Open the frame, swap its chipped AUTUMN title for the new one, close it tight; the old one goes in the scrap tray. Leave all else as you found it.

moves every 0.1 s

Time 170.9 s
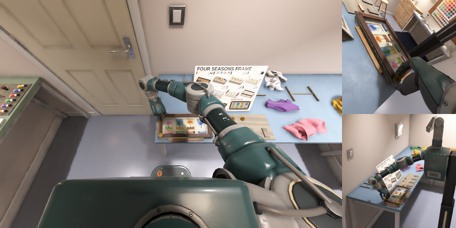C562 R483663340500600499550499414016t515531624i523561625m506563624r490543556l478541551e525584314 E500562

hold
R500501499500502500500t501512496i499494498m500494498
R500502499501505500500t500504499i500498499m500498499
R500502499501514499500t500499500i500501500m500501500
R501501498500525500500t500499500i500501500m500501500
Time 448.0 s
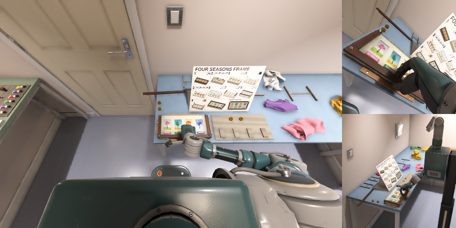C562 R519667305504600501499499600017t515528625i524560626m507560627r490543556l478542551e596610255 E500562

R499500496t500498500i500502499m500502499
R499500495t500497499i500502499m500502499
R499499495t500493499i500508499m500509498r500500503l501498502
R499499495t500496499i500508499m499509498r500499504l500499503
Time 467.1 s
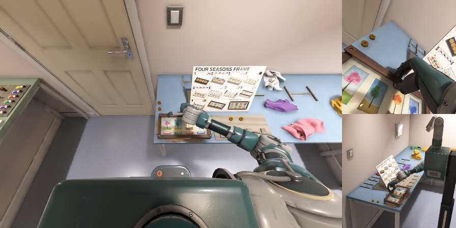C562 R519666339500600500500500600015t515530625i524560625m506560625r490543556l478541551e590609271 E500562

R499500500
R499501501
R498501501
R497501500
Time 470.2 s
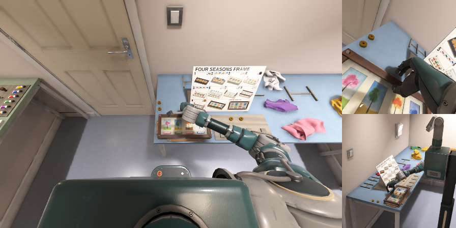C562 R519667341500600500500500600033t515522625i524570626m506570626r490541565l478539558e589609272 E500562

R499499495t501504500r500500502l501500502
R499499495
R500495496t500501500l500500501
R500491497t500499500
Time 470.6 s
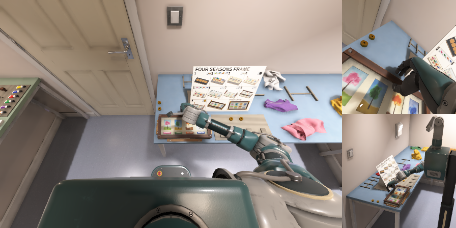C562 R519666340500600500501500600030t515525624i524570626m506570626r490541566l479539559e589609271 E500562

R499489499
R498489499
R498493499
R499497499
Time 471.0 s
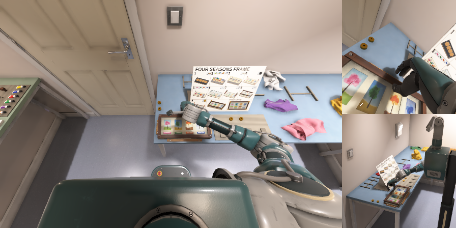C562 R519662340500600500501500600031t515524624i524570626m506570626r490541566l479539560e590608272 E500562

hold
hold
hold
R498495500t500498500i500501500m500502500
R495491502e500496506
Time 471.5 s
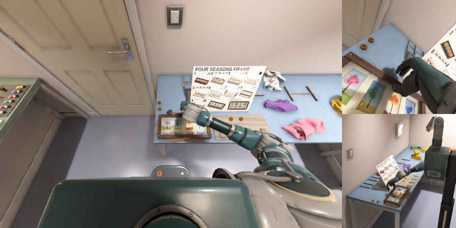C562 R518661340500600500501500600032t515523624i524570626m506571626r490541566l479539560e590608272 E500562

R487492508t500499500i500501500e492499512
R478496515e482505516
R468499522e471509522
R461500527e464508526
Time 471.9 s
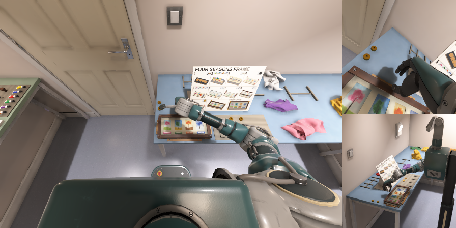C562 R508660348500600500500500600034t515522624i524571626m506571626r490541566l479539560e582610279 E500562

R458499529
R458498530
R458499530
R459499529
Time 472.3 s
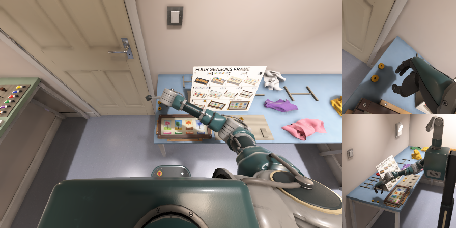C562 R490660361501600499500501600034t515522624i524571626m506571626r490541566l479539560e563611291 E500562

R463499525
R470501520
R480506513e479495509
R489512507
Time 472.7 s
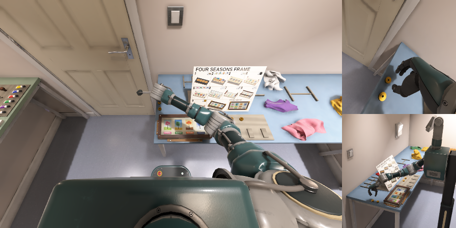C562 R479661369501600500500500600034t515522624i524571626m506571626r490541566l479539560e549610297 E500562

R495515503
R498515500
R499510499
hold
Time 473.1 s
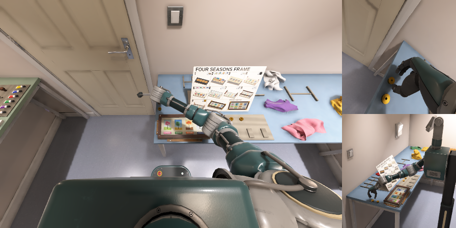C562 R478667370500600500501500600034t515522624i524571626m506571626r490541566l479539560e546610296 E500562

R499500499
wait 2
R498506499
R496513498500499501500
R496514498
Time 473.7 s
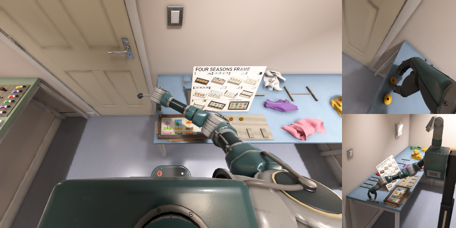C562 R478670370500600500500500600034t515522624i524571626m506571626r490541566l479539560e545611296 E500562

R497512498
R498510498
R499508499
R500505500
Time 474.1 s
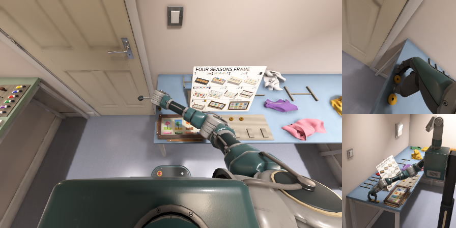C562 R477674369499600500500500600034t515522624i524571626m506571626r490541566l479539560e544612295 E500562

hold
hold
Rt500506500i500494500m500494500
hold
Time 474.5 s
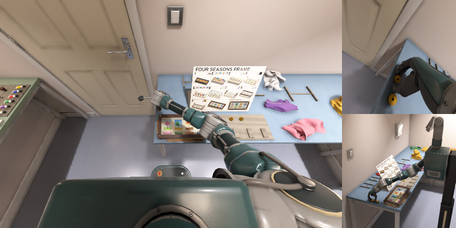C562 R477675370499600500500500600029t515524625i524568626m506569626r490541566l479539560e543612295 E500562

Ri500494500m500494500
Rt500506500i500495500m500495500
hold
Rt501506499i499497499m500496499r500500499
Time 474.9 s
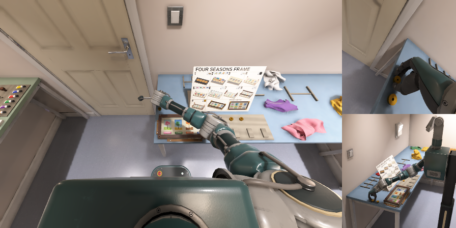C562 R477675370499600500500500600020t515528625i524562626m506563626r490541566l479539560e543612295 E500562

Rt501511497i499495498m500494497r500500497l500501498
Rt501513496i499495498m500493497l501500497
Rr500500497l501501497
Rr500500497l501501497
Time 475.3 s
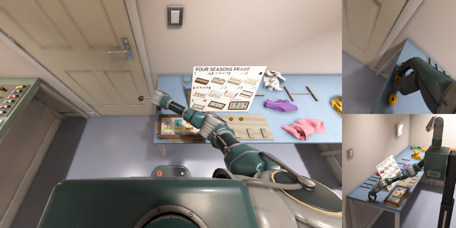C562 R477675370499600500500500600016t515530624i523560625m507563625r490541563l479540557e543612295 E500562

Ri499496499r500500497
Rt500510497i500496499r500500497l500500498
Rt500507498i500497499m499495498r500500497l500500498
Rl500500498
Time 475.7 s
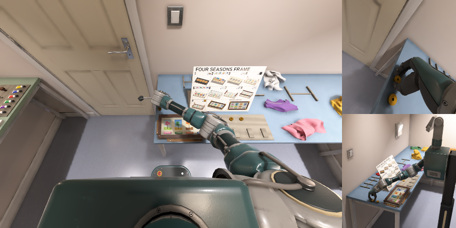C562 R477675370499600500500500600017t515530624i524560625m506563625r490541559l479540554e543612295 E500562

R499496499t500508498r500501497l500501498
R499489499l500501498
R499478498
R500467497e509492507
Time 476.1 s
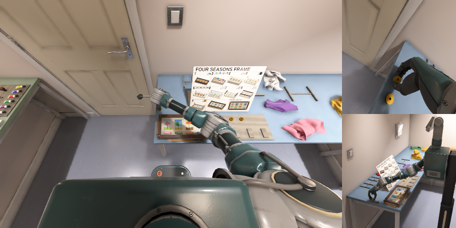C562 R477668369499600500500500600017t515530624i524560624m506563625r490541557l478541552e545612295 E500562

R501466494501495499500r500501499l500501499e515491508
R500475488500486499500
R501485483500476500500t500510498m500494498r500501499
R501492480500467500500t500511497i499496499
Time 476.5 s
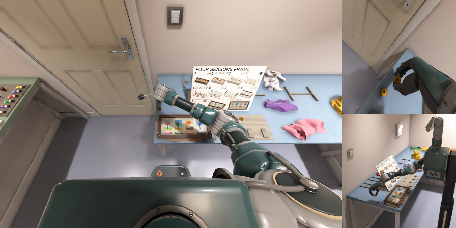C562 R478659364500600501474499596016t515530624i524560625m506563625r490542556l478542551e554609297 E500562

R502496478500463499500t500512497
R501498476500461499500i499495499m500493497
R501498475500461500500
R502499475499461500500m500492497
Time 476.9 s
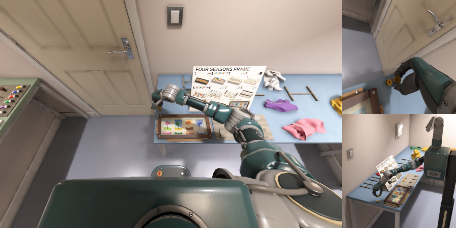C562 R478658354500600501425500566016t515530624i523560625m506563625r490542556l478542551e567603298 E500562

R502499475499461500500
R502499476500461500500
R501499476500461500500
R501498477499461500500
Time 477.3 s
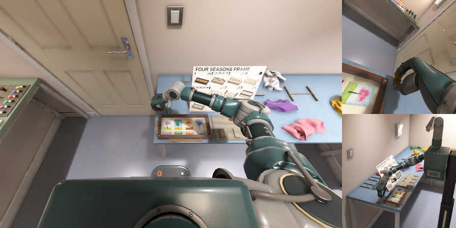C562 R479657344500600501401500514016t515530624i523560625m506562625r490542556l478542551e573595301 E500562

R501498477499461500500t499511497m500493497
R501499476500461500500i499496499
R502499476500461499500t499510498m500494498
R501499476499461499500
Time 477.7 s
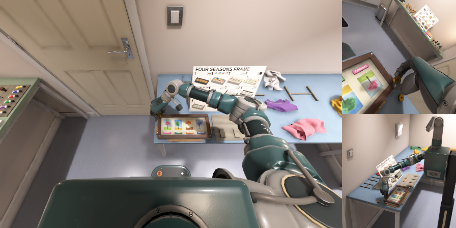C562 R481656334500600501410500457016t514530624i523560625m507563626r490542556l478542551e569593304 E500562

R501499477499461499500t500509498i500497499
R500499477500461499500t500507498i500498499m500495498e479494511
R500498477500461499500t500505498i500499499m500496498r500500501l501499501e477493512
R501499477500461499500t500504499i500500499m500497499r500500502l501499502e476495510
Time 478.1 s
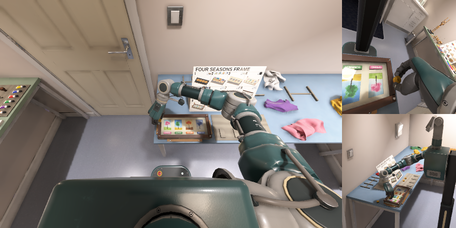C562 R481656324499600501448501414017t514529624i524560625m507563626r490542556l478542551e561591308 E500562

R500499477500461499500r500499503e475496509
R500499476499461499500t501509498i500498500m499495498l500499502e475495509
R500499476500461499500t501513497i499496500m499493497r499500500l500500501
R500498477500461499500i499495499m499492497r499501498l500500499
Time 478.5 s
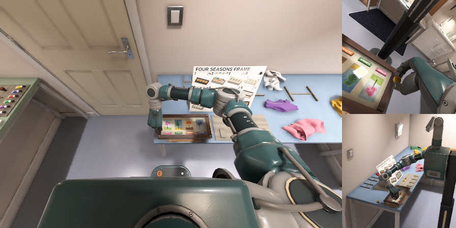C562 R482655314499600501505501400016t515530624i524560625m506563626r490542559l478541553e552589312 E500562

R500498477500462499500l500501498
R499499478500464499500t500510497m500493497r500501498
R499499482500471499500t500508498i500497499m500494498
R499499488500480499500t500507498i500498499m500495498
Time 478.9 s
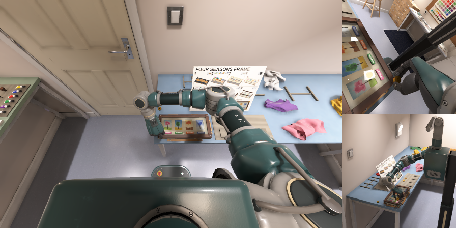C562 R482655306499600500551501414016t515530624i524560625m506563626r490543556l478542551e544588314 E500562

R500499493500489499500t500506499i500498500e492496502
R500500496500495499500t500504499i499499500m500497499r500499502l501499501e495496502
R499500498m500496499l501499502
Rr500499503l501499503
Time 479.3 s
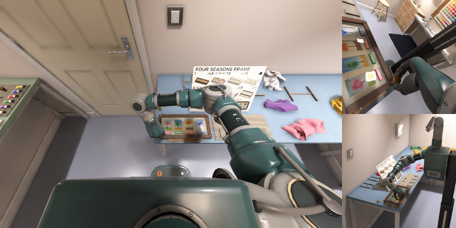C562 R482655305500600500557500418017t514529625i523560625m506563626r490542558l479541553e541587314 E500562

R499499499500500500500
Ri500499500m500497499r500500502
Rt500504499l500500501
Rr500500501
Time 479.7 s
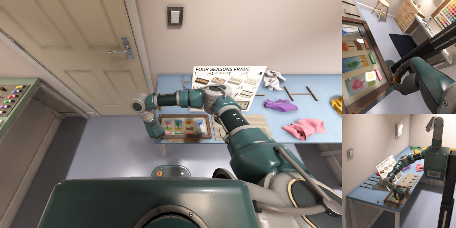C562 R482655305500600500557500418017t514529625i523560625m506563626r490542560l479540555e541587314 E500562

Rt500503500r500499501l500499501
R499502498i500500499m500498499r500499502l500499502
R497506496
R497510496t501503499i500501500r500500502
